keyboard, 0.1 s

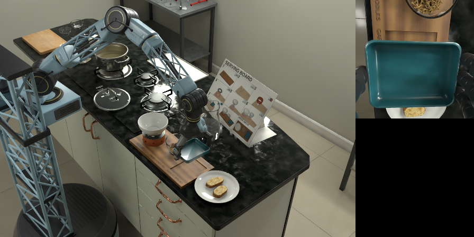R 61 1222 1422, -2 99 12, 79 -6 61, 134, tips 0 -81 176, 30 77 179, 0 77 178, -30 77 178. Base. Camera 1367, 0 60 80, 100 0 0

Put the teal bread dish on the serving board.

> f20 x15
